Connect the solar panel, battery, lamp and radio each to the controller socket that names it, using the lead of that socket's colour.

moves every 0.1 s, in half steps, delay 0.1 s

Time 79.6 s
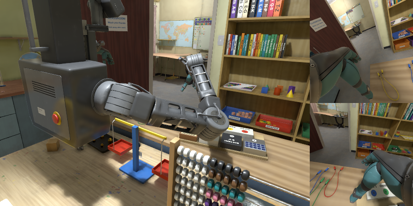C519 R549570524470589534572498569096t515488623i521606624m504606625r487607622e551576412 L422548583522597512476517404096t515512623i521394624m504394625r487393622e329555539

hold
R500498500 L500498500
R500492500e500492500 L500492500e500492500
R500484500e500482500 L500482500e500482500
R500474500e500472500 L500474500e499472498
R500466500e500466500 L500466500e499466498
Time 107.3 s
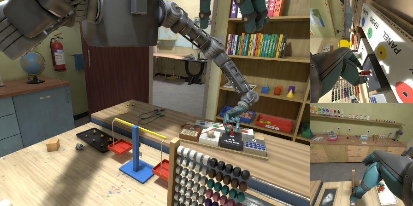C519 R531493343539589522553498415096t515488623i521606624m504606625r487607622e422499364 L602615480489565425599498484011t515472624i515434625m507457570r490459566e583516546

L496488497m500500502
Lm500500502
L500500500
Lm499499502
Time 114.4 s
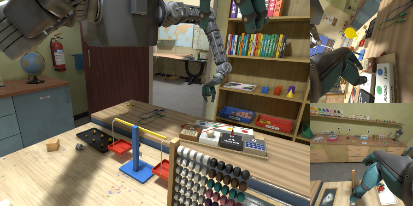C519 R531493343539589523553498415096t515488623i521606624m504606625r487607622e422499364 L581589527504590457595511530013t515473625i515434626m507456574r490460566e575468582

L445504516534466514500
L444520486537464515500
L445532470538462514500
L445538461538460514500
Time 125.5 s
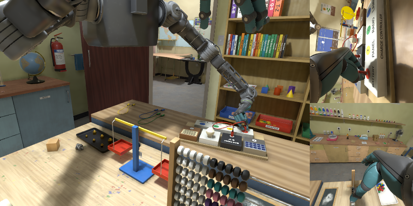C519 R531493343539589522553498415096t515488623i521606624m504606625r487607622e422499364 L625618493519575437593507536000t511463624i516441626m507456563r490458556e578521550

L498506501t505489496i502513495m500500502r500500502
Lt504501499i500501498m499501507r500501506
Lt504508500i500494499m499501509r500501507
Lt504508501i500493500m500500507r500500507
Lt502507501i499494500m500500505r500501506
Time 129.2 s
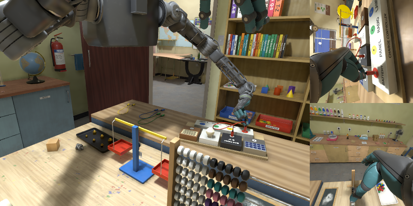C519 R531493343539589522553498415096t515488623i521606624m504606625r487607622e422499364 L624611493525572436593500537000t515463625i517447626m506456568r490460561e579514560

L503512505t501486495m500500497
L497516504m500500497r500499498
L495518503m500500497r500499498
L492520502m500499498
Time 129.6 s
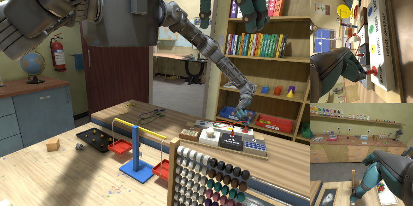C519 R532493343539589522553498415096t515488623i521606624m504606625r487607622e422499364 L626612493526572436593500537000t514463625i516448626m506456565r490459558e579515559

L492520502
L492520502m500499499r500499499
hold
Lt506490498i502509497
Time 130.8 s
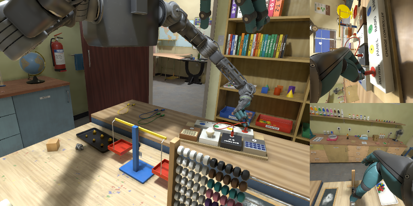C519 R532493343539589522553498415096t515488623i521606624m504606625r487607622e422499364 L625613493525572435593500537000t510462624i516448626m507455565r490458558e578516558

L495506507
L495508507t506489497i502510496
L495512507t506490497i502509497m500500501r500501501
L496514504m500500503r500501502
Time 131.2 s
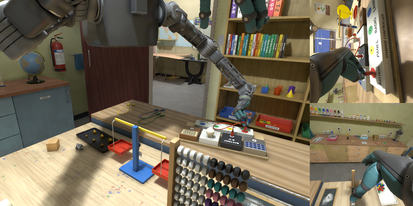C519 R531493343539589522553498415096t515488623i521606624m504606625r487607622e422499364 L624613494525572436593500537000t510462624i516448626m507455563r490457556e578515559

hold
hold
hold
L499508503t504492498r500500501
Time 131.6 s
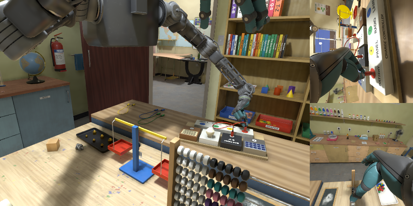C519 R532493343539589522553498415096t515488623i521606624m504606625r487607622e422499364 L624613494525572435593500537000t512461624i517448626m507455566r490458558e578516559

L499506503t504495499i501506498m500501502r500501502
L501502502t503503500i499497500m500501505r500501505
L502498499t503509500i498487500m499500506r500502507
L501496493t502510500i498488499m499500506r500501506
L501492488i499489499m500500504
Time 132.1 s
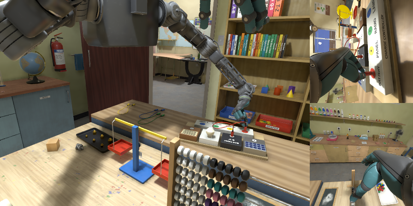C519 R531493343539589522553498415096t515488623i521606624m504606625r487607622e422499364 L624613494525572436593500537000t515463624i516444626m506456570r490459563e578515559

L502494490i499496499
L502496495i500499500
L500498496
hold
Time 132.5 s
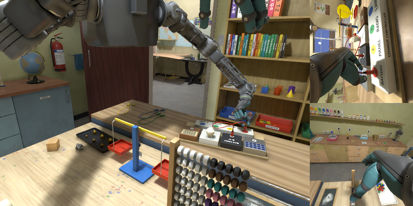C519 R531493343539589522553498415096t515488623i521606624m504606625r487607622e422499364 L624612492525573436593500537010t515471624i515435625m507456574r490460566e579515559

hold
hold
L501500502t500495500i500504500
hold
Li500504500
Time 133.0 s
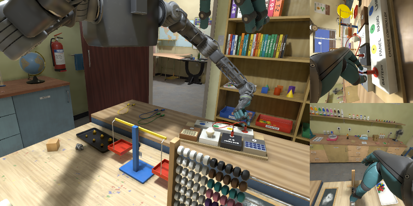C519 R531493343539589522553498415096t515488623i521606624m504606625r487607622e422499364 L624612492525573436593500537008t515469624i515437625m507456574r490460566e579514559

Lt499496500i500504500
Lt499496500i500504500
Lt500496500i501504500
Lt500496500i500504500
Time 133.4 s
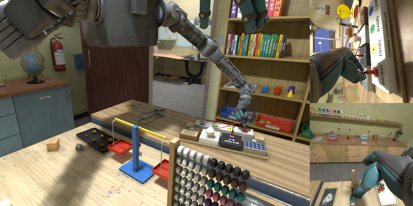C519 R531493343539589522553498415096t515488623i521606624m504606625r487607622e422499364 L624612492525573436593500537000t515464624i516442625m507456574r490460566e579514559

Lt500496500i500504500
Lt500496500i500505500
Lt500495500i500500499
Lt501496499i501505499
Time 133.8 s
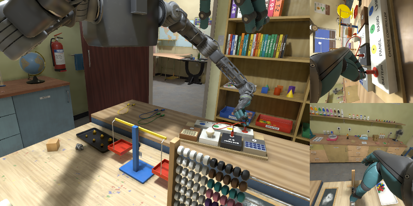C519 R531493343539589522553498415096t515488623i521606624m504606625r487607622e422499364 L624612492525573436593500537000t514461625i516444626m507456574r490460566e579514559

Lt501492497i501510497m500500498r500500498
Lt501489496i502514496m500500497r500500497
Li502514495m500500497
Lm500500497r500500497
Lm500500497r500500497
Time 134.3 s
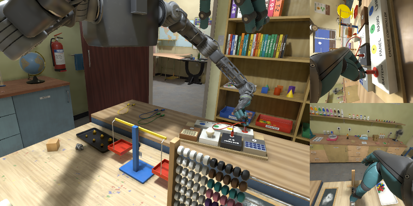C519 R531493343539589522553498415096t515488623i521606624m504606625r487607622e422499364 L624612492525573436593500537000t515460625i516445626m507456572r490460564e579514559

Lt501488496m500500497
Lm500500497r500500497
Lm500500497
Li502514495m500500497r500499497
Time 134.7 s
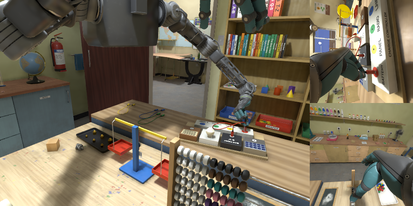C519 R531493343539589522553498415096t515488623i521606624m504606625r487607622e422499364 L624612492525573436593500537000t515460625i516445626m507456568r490460560e579514559

Lm500500497
Lm500500497r500499498
L501502502t502487496m500499498r500499498
L502502504
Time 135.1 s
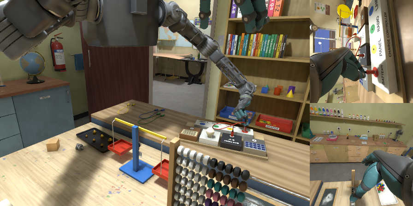C519 R531493343539589522553498415096t515488623i521606624m504606625r487607622e422499364 L624612492525573436593500537000t515460625i516445626m507456564r490459557e579514559

L503502505
L503504505
L503508505
L500510504
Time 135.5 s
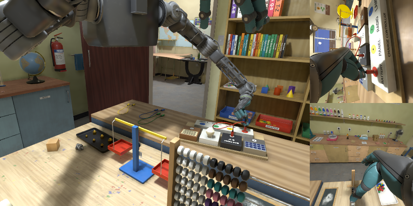C519 R531493343539589522553498415096t515488623i521606624m504606625r487607622e422499364 L625612493525572436593500537000t515460625i516445626m507455563r490458556e579514559

L495514503
L493518504
L492520502
L492520502
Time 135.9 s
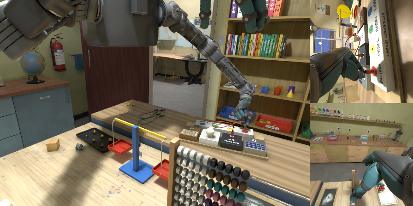C519 R532493343539589522553498415096t515488623i521606624m504606625r487607622e422499364 L625612493526572436593500537000t513459624i516445626m507455563r490458556e578515559

L494516501
L497514504
hold
hold
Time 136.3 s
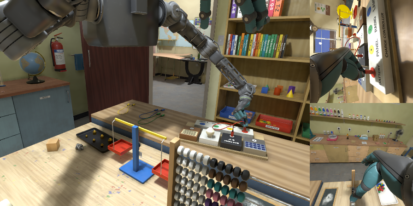C519 R532493343539589522553498415096t515488623i521606624m504606625r487607622e422499364 L625614493525572435593500537000t513457624i516446626m507455563r490458556e578516558

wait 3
L497512504
L499508503
L500508500
L504508498
L504510498
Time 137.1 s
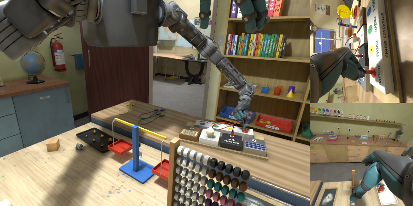C519 R531493343539589522553498415096t515488623i521606624m504606625r487607622e422499364 L625613493525572436593500537000t513457624i516446626m507455563r490458556e578516558

L502514499
hold
hold
hold
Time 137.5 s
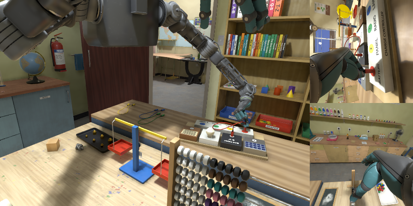C519 R532493343539589522553498415096t515488623i521606624m504606625r487607622e422499364 L625614492525572436593500537000t513457624i516446626m507455563r490458556e578517557

hold
L498514501
L498516501
L498516501
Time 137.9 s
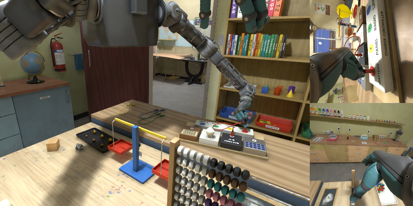C519 R532493343539589522553498415096t515488623i521606624m504606625r487607622e422499364 L626614492525572436593500537000t513457624i516446626m507455563r490458556e578517556

hold
hold
hold
L497510504
L499506503
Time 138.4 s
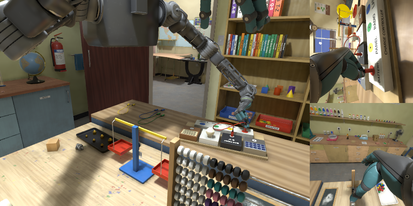C519 R532493343539589522553498415096t515488623i521606624m504606625r487607622e422499364 L626615492525572435593500537000t513457624i516446626m507455563r490458556e578518556

L503502501
L504500500
hold
L503500501
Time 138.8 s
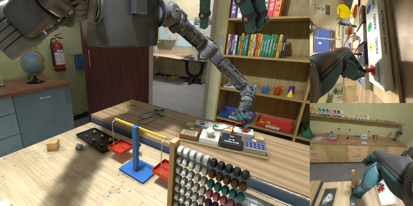C519 R531493343539589522553498415096t515488623i521606624m504606625r487607622e422499364 L626614492525572436593500537000t514457624i516446626m507455563r490458556e579517555

Lm500500499r500499500
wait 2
Lt502493497i502511496m500500501r500500501
Lt501502499i500501498m500500502r500501504
Lt501513501i499491500m500501506r500500507
Lt501516501i499488500m500501510r500502508
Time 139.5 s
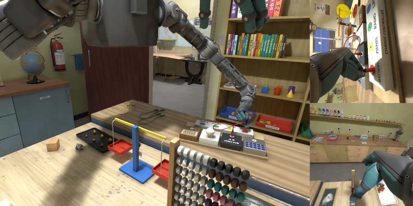C519 R531493343539589522553498415096t515488623i521606624m504606625r487607622e422499364 L626614491525573436593500537000t515458623i516446625m507455564r490458558e579517555

Lt500514501i499487500r500502506
Li499493500r500502504
Lt500502500i500498500
Lm499500501
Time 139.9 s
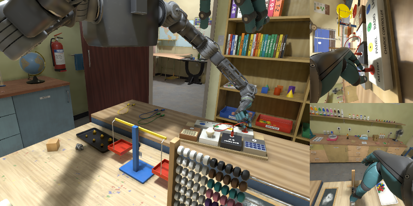C519 R531493343539589522553498415096t515488623i521606624m504606625r487607622e422499364 L627614492525573436593500537013t515473624i515433625m507456573r490460566e579517555

Li500501500
Lm500500501
L498496501
L498490505
L497480513
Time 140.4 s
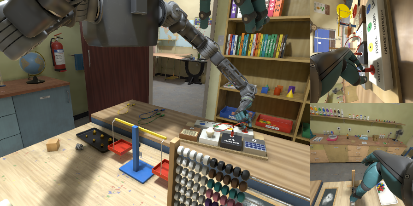C519 R531493343539589522553498415096t515488623i521606624m504606625r487607622e422499364 L626614492525573436593500537013t515473624i515434625m506456574r490460566e579517556

L496468520
L493460526e508454538
L489456528504502500500e509444540
L478456522513508498500
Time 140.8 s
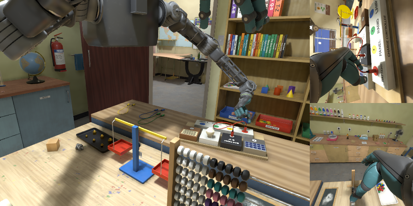C519 R531493343539589522553498415096t515488623i521606624m504606625r487607622e422499364 L626608495526573436593500537013t515473624i515434625m507456574r490460566e579511562

L462462513522516496500
L444468504533522495500
L434472497541528493500
L426474495546532493500
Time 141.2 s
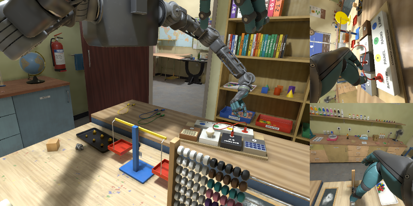C519 R531493343539589522553498415096t515488623i521606624m504606625r487607622e422499364 L619601499522581445596492528013t515473624i515434625m507456574r490460566e581498569

L425476493546532493500
L425476493547532492500
L425478493547532490500
L425480497547530490500
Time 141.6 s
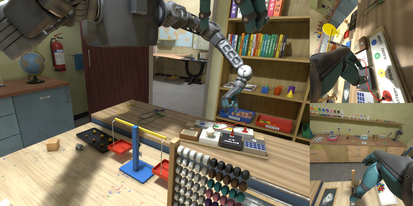C519 R531493343539589522553498415096t515488623i521606624m504606625r487607622e422499364 L604596498518593468598482502013t515473624i515434625m507456574r490460566e583491570

L421488504545528491500
L421496517538526492500
L419508534533522495500
L417518548529518495500
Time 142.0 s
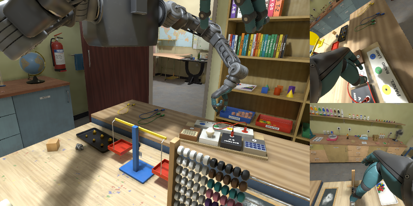C519 R531493343539589522553498415096t515488623i521606624m504606625r487607622e422499364 L588594500521598493595478477013t515473624i515434625m507456574r490460566e584494567

L413526559525514496500
L412528562521514496500
L412528566521514496500
L412528564521514496500
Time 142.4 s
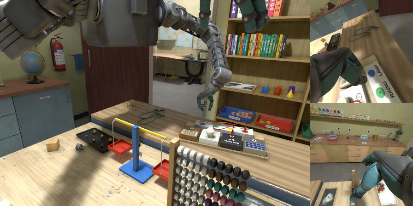C519 R531493343539589522553498415096t515488623i521606624m504606625r487607622e422499364 L572598511524597508591480462013t515473624i515434625m507456574r490460566e583497567

L413530564521512496500
L413530564521512496500
L413530564521512496500
L411530563521514496500
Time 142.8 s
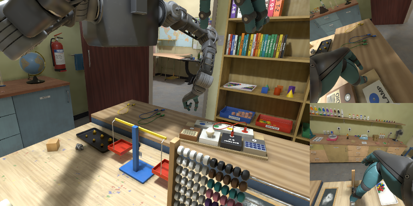C519 R531493343539589522553498415096t515488623i521606624m504606625r487607622e422499364 L555604525529594519586484452013t515473624i515434625m507456574r490460566e580502568

L412530564521514496500
L414530565521514496500
L414530565521512496500e475554486
L413532564521512496500
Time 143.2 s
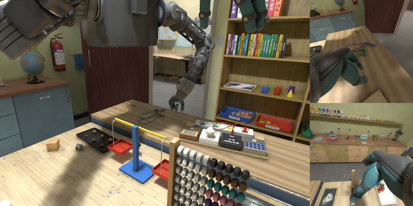C519 R531493343539589522553498415096t515488623i521606624m504606625r487607622e422499364 L537610538533590529581489442013t515473624i515434625m507456574r490460566e576512566

L413534564521514496500
L417534562519512497500
L421532557519512497500
L437526547514510497500
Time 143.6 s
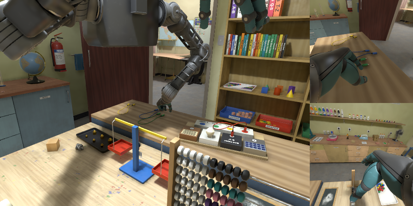C519 R531493343539589522553498415096t515488623i521606624m504606625r487607622e422499364 L520617551539584538575495434013t515473624i515434625m507456574r490460566e569524563

L453520535511508499500
L474510520506504499500
L490504507
hold
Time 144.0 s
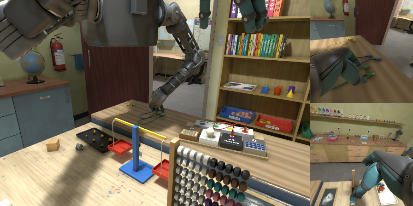C519 R531493343539589522553498415096t515488623i521606624m504606625r487607622e422499364 L510621559542580542571500429013t515473624i515434625m507456574r490460566e562531561

hold
hold
L506510513
L513522525
L522532538500498500500
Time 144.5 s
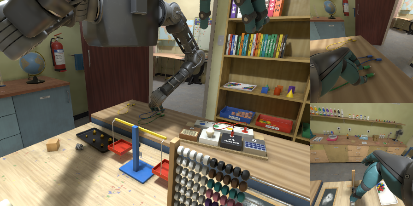C519 R531493343539589522553498415096t515488623i521606624m504606625r487607622e422499364 L510621559542580542571500429013t515473624i515434625m507456574r490460566e562531561

L522540538
L516540528
L506534513
L501526502500500500500
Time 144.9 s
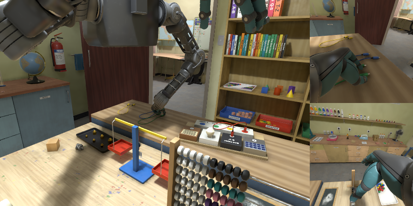C519 R531493343539589522553498415096t515488623i521606624m504606625r487607622e422499364 L514629566542580543571500430013t515473624i515434625m507456574r490460566e561531563

L499518498
L500510500
Lt498500500
hold
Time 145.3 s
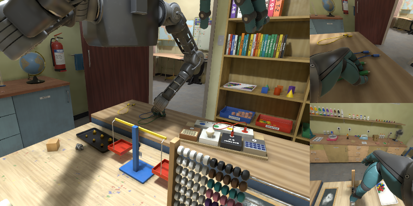C519 R531493343539589522553498415096t515488623i521606624m504606625r487607622e422499364 L514632566542580543571500430013t517473624i516434625m507456574r490460566e560532562

Lt497499500
Lt496499500i499499500
Lt497495500i499504500
Lt498495500
Lt498494500i500504500
Lt498494500i500505500
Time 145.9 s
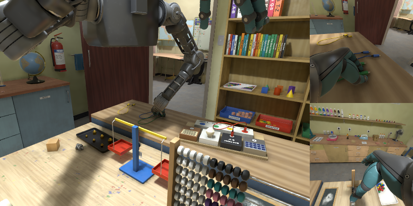C519 R531493343539589522553498415096t515488623i521606624m504606625r487607622e422499364 L514632567542580543571500430009t517470625i515436625m507456574r490460566e560532562

Lt498494499i501505500
Lt497493499i500506500
Lt498494499i501507499
Li500507500
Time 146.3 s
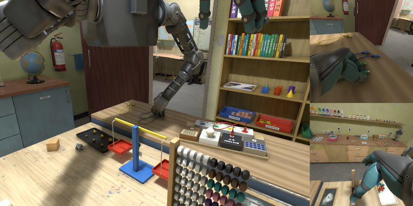C519 R531493343539589522553498415096t515488623i521606624m504606625r487607622e422499364 L513632567542580544571501430003t517465625i516439626m507456575r490460566e560532562

L505508497i501507498
Lt499491497i501512496m500500497r500499498
Lt500484494i503517493r500500497
Lt500483493i503518492m500500497r500500497
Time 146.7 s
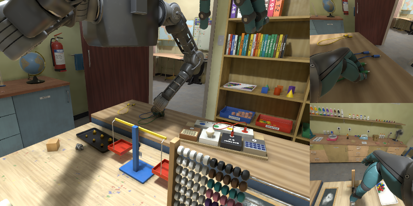C519 R531493343539589522553498415096t515488623i521606624m504606625r487607622e422499364 L513632567542580544571501430001t517464625i516441626m507456573r490460565e560532562

Lt500482494i503519493m500500497r500500497
Lt499483494m500500497r500500497
Lm500500497r500500497
hold
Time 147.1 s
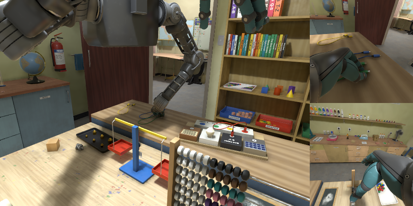C519 R531493343539589522553498415096t515488623i521606624m504606625r487607622e422499364 L513632567542580543571501430000t517463624i517441626m507456569r490460561e560532562

Lm500500497r500499497
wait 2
L504502498t500483494m500500497r500499498
L505494497
L508476494496500502500
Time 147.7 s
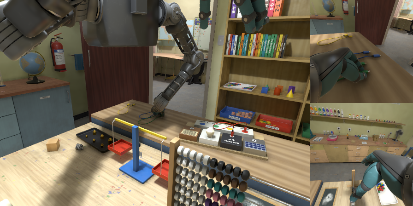C519 R531493343539589522553498415096t515488623i521606624m504606625r487607622e422499364 L514632567542580543571500430000t517463624i517441626m507456565r490458557e560532562

L511454490495498503500t501486495i502516494m500499498r500499499
L515432481490498507500t501491497i501511496
L522418469483496511500t501492498i500509497
L534416452473496518500t501491497i500510497
